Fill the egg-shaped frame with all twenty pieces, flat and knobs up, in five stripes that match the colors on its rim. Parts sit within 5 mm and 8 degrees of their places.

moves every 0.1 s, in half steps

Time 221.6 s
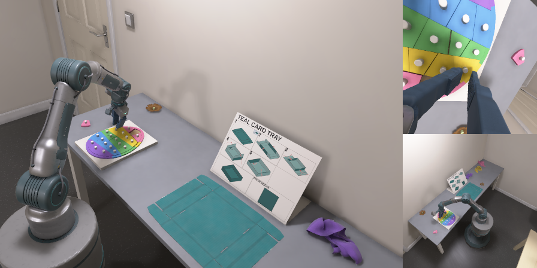C535 R400735612480595522437470571017e393623519

R386498554502538501500
R387502552502538501500
R387508552504538500500
R389518552504538500500
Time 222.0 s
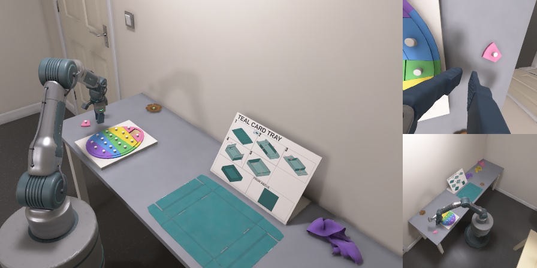C535 R376736625487595528460469586017e380625524

R395522550502536501500
R412524541502530501500
R431520532503524502500
R458510517503516502500
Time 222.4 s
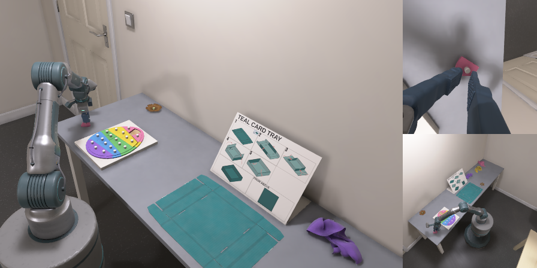C535 R358741634493595531479468592017e369631531

R482504508502508501500
R495500501
hold
hold
hold
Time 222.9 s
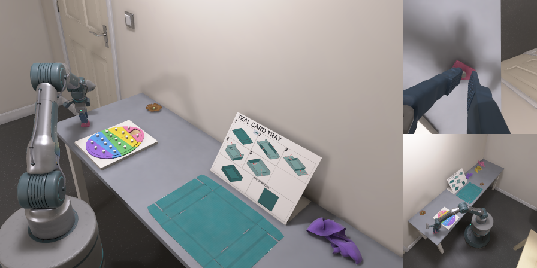C535 R356742635493595532481468593017e367633532

hold
hold
R504496498
hold
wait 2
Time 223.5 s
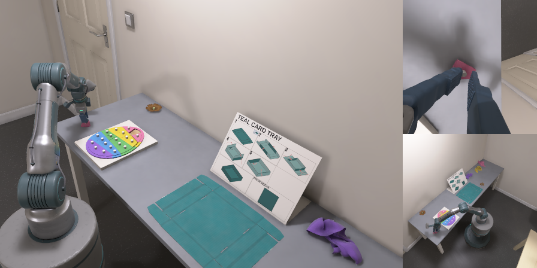C535 R357742635493595532481468593017e368632532

R501508498
R501518498
R501522498
R502516497
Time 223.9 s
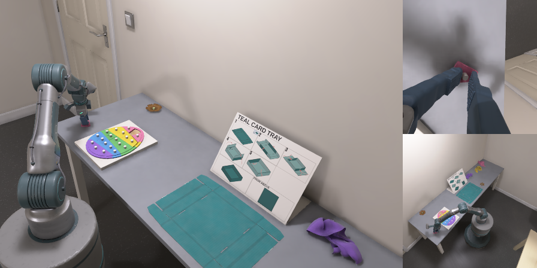C535 R357746635493595532481468593017e368634533

R502510497
hold
hold
R499498497500500500490
hold
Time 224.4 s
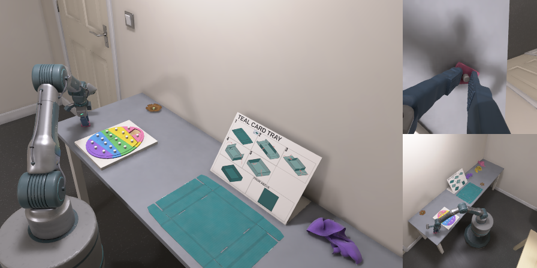C535 R357747635493595532481468593017e368635534

hold
hold
hold
hold
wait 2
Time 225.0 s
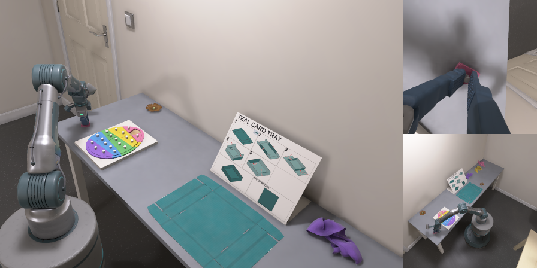C535 R357747634493595531481468593011e368635534

R501482498
R501466498
R504452498500498500500
R507450495500494500500
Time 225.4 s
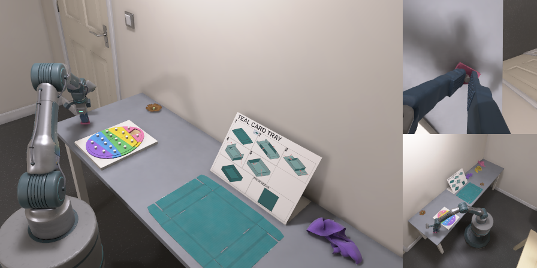C535 R357742634493595531480468593011e368632532

R522454490500480500500
R539460484500462500500
R561474475499442502500
R576486468499428502500
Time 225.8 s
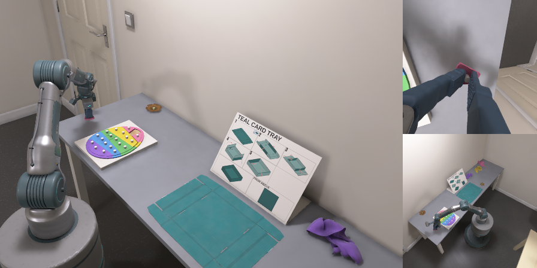C535 R365734631486595528456468584011e374628528

R589496461497414501500
R599498456498406499500
R605498454500402500500
R606496452498400499500
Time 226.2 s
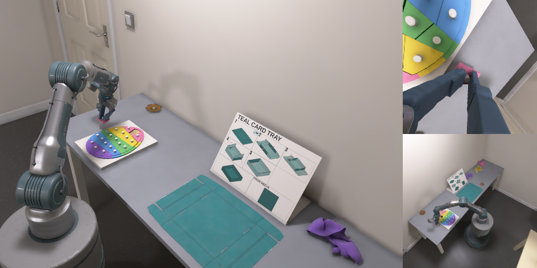C535 R386734622472595513413469537011e388631529

R606498452498400499500
R610500453499400497500
R610500453499402497500
R608500453498406496500
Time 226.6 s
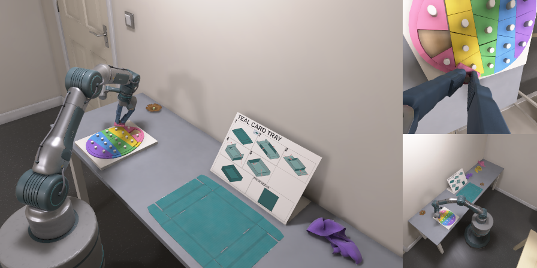C535 R409734612471595492410470468011e399638533

R595502460498418496500
R576506468499434497500
R550506481499456497500
R525506489499476497500
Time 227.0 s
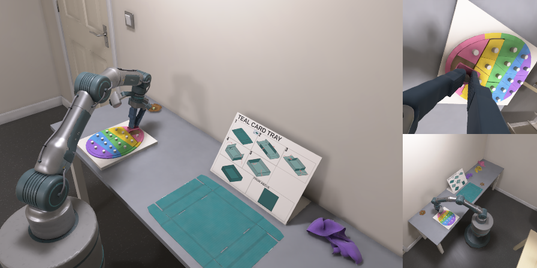C535 R425735605479596479436471429011e405643535

R509502496
hold
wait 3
R499498497
R497498498
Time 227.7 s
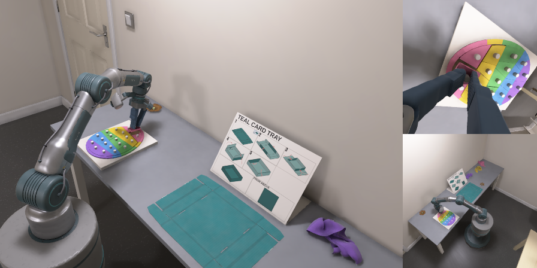C535 R427736605481596478438471427011e405644535

hold
R498498499
hold
hold
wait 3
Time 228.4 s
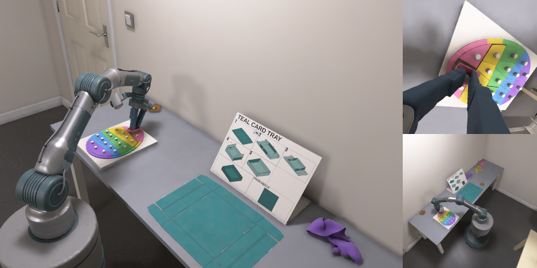C535 R426736605481596478438471427011e405644535

R499506497501498498500
R501516498
R501516498
R499512497
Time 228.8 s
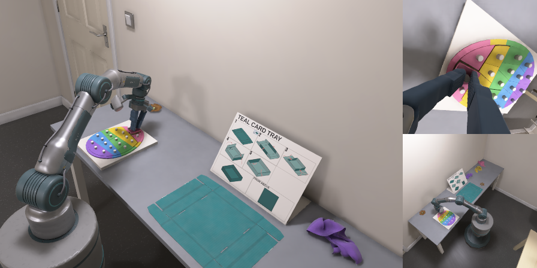C535 R426739605482596478438472426011e405645536

hold
R499500497
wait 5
R498500499
R498502499
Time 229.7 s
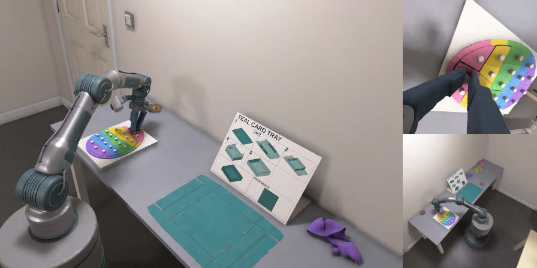C535 R426740605482596478438472426011e405645536

R501506498
R501510498
R499510497
R499508497
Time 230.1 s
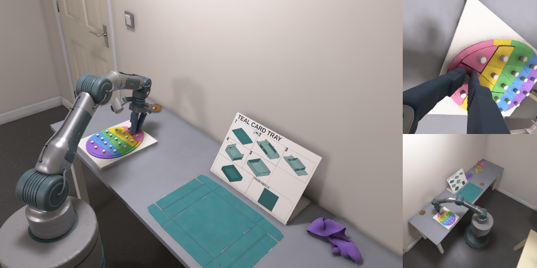C535 R426742605482596478438472426011e405646536

hold
hold
R499498497500500500510
R499498497500500500504
